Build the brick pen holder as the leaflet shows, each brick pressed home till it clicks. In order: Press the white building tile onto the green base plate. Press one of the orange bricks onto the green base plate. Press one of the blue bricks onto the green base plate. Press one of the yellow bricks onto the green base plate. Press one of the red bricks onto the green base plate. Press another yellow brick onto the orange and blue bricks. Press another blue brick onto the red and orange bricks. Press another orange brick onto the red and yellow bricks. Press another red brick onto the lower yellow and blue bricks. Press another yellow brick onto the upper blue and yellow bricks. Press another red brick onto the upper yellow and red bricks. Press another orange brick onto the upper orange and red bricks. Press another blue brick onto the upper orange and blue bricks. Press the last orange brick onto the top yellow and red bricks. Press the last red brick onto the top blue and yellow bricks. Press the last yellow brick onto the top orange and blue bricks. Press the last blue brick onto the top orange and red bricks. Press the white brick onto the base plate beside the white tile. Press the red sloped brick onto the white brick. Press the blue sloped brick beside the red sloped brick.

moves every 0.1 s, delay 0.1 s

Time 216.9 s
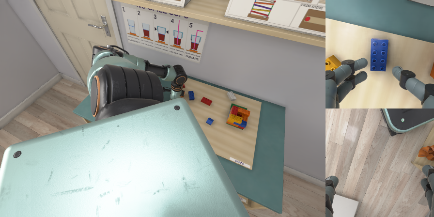C556 R576712169500600500501500600126t500425646i512574647m488574647e508622143 L518681379500600500528500596038t500528645i512473646m488473647e454584354 E571555

L501499498
L500503497
L499508496500501500500
L499513497
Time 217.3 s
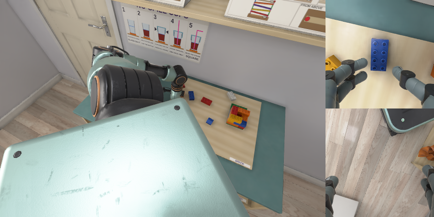C556 R575712169500600500501500600126t500425646i512574647m488574647e507622143 L518681379500600500528500596038t500528645i512473646m488473647e453585354 E571555

L499517499t500497500i500503500m500504500
L500515499t500496500i500504500m500505500
L500511499i500504500m500505500
Lt500496500i500504500m500505500
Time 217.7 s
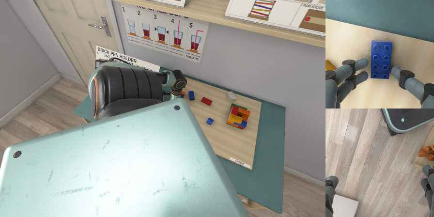C556 R575712169500600500501500600126t500425646i512574647m488574647e507622143 L518688378500600499529501596034t500526645i512475646m488475647e454594349 E571555

Lt500496500i500504500m500505500
Lt500501500i500504500m500501500
Lt500495498i500504499m500505498
Lt500482493i500513496m500514495
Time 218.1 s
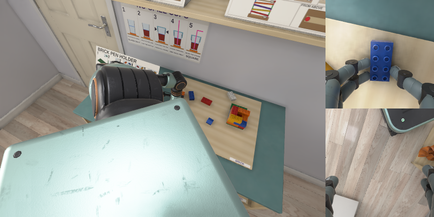C556 R575712169500600500501500600126t500425646i512574647m488574647e507622143 L518689378500600500529500596029t500525645i512479647m488478647e454596348 E571555

Lt500470486i500521492m500522491
Lt500468484i500524490m500525490
L500494499
L501487499501499499500t500470485m500526489
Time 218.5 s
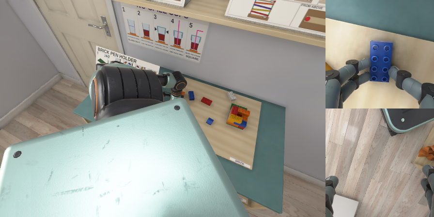C556 R575712169500600500501500600126t500425646i512574647m488574647e507622143 L518689378500600500529500596025t500521644i512479646m488479646e454596348 E571555

L508481498501495500500i500525489
L518478495500489500500
L534475492499479500500
L547474490500471500500
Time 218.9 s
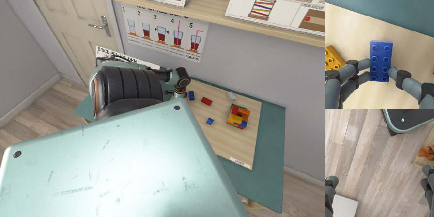C556 R576712169500600500501500600126t500425646i512574647m488574647e508622143 L524681377500600500517500599025t500521644i512479646m488479646e455592351 E571555

L555472488500467500500
L557470487500465500500
L555471488500466500500
L555471488500466500500
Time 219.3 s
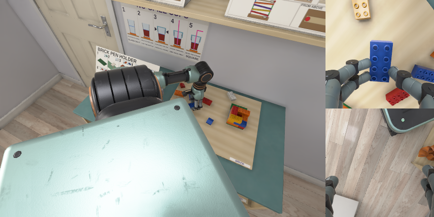C556 R575712169500600500501500600126t500425646i512574647m488574647e507622143 L547669373500600500469500595025t500521644i512479646m488479646e469605346 E571555

L555472488500466500500
L554473487501466500500
L553475487501467500500
L549477488500469500500
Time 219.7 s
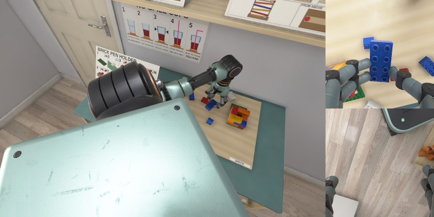C556 R575712169500600500501500600126t500425646i512574647m488574647e507622143 L570658368500600500427500568025t500521644i512479646m488479646e495614338 E571555

L536481492500477500500
L521485495501486500500
L509491498501493500500
L501496499
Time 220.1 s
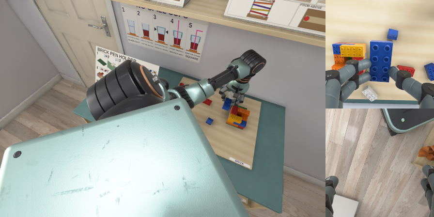C556 R575712169500600500501500600126t500425646i512574647m488574647e506622143 L584651365499600500410499544025t500521644i512479646m488479646e514612332 E571555

hold
hold
hold
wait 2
L499500500
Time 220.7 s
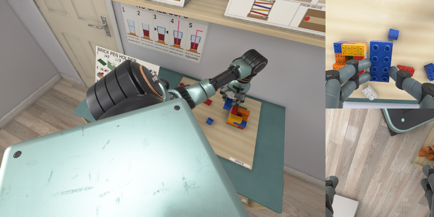C556 R575712169500600500501500600126t500425646i512574647m488574647e507622143 L584651365500600500410499543025t500521644i512479646m488479646e515612332 E571555

hold
L499499500
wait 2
B499499500
B495496500
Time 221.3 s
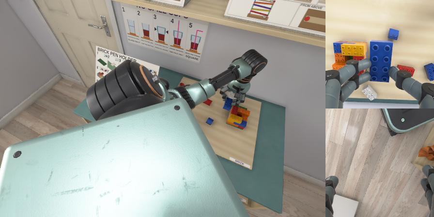C556 R575712169500600500501500600126t500425646i512574647m488574647e507622143 L584651365500600500410499543025t500521644i512479646m488479646e515612332 E571555

B493495500
B495497500
hold
hold
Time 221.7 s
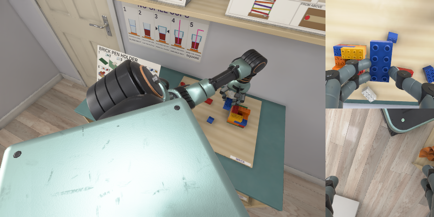C556 R575712170500600500501500600126t500425646i512574647m488574647e507622144 L584650365500600501410500543025t500521644i512479646m488479646e515612333 E571555

hold
Lt500471486
hold
hold
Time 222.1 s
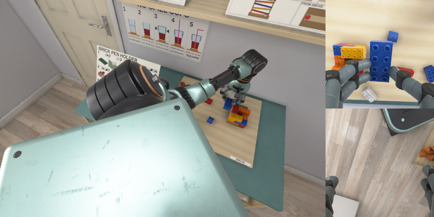C556 R575712169500600500501500600126t500425646i512574647m488574647e506622143 L584651365499600500410500543025t500521644i512479646m488479646e514612331 E571555

hold
hold
hold
hold
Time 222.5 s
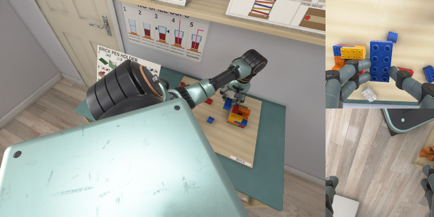C556 R575712169500600500501500600126t500425646i512574647m488574647e507622143 L584651365500600500410500543025t500521644i512479646m488479646e515612332 E571555

R499504500e500505500 L499503499e500504500
R499511499e500512500 L498511499e500512500
R499519499e500519501 L498519499e500519500
R499524500e501522502 L499524500e501521499
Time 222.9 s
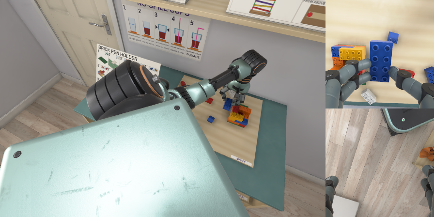C556 R575712169500600500501500600126t500425646i512574647m488574647e507621143 L584651365500600500410500543025t500521644i512479646m488479646e515611332 E571555

R500526500e501523503 L500525500e501522499
R500523500e501522502 L500522500e501521499
R499520500e500521500 L499519499e500521500
R499519500e500521500 L499519499e500521500
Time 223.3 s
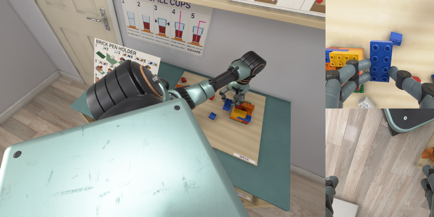C556 R575714169500600500501500600126t500425646i512574647m488574647e507621144 L584653365500600500410499543025t500521644i512479646m488479646e514611332 E571555

R499519499e500521499 L498519499e501521500
R499517499e500520498 L499516500e501520501
R499511499e499516497 L499510500e502516501
hold
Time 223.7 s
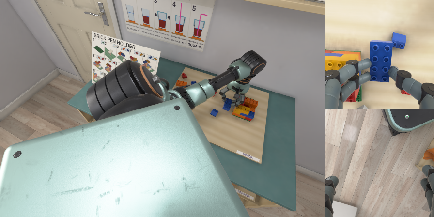C556 R575713169500600500501500600126t500425646i512574647m488574647e507621144 L584652365500600500410499543025t500521644i512479646m488479646e514611332 E571555

hold
hold
hold
Lt500471487i500526488
L500497499
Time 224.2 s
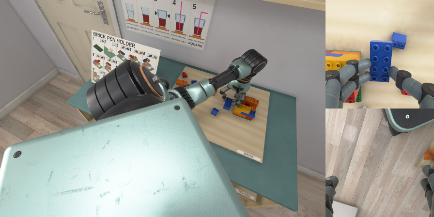C556 R575712169500600500501500600126t500425646i512574647m488574647e507622143 L584651365500600500410499543025t500521644i512479646m488479646e515612332 E571555

L499491499
L503487499
L512488498
L526491494
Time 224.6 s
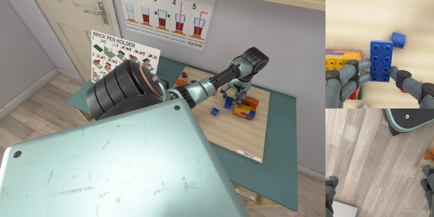C556 R575712169500600500501500600126t500425646i512574647m488574647e507622143 L585648365500600500410500543025t500522644i512480646m488480646e516611332 E571555

L544492491
R500500500 L555493489
L555495489500500499500
L547497490
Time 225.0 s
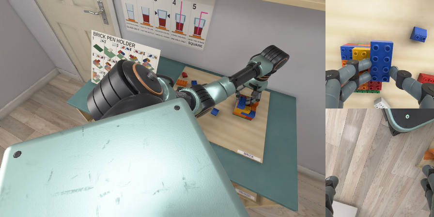C556 R575712169500600500501500600126t500425646i512574647m488574647e507622143 L602645362499600500410499543025t500522644i512480646m488480646e533604327 E571555

L532499493500500499500
L518501496
L508504499
L502505500
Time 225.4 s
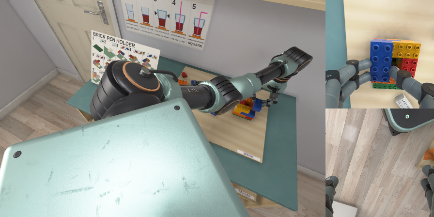C556 R575712169500600500501500600126t500425646i512574647m488574647e506622143 L617645359500600499410500543025t500522644i512480646m488480646e545591324 E571555

hold
hold
L498499499
hold
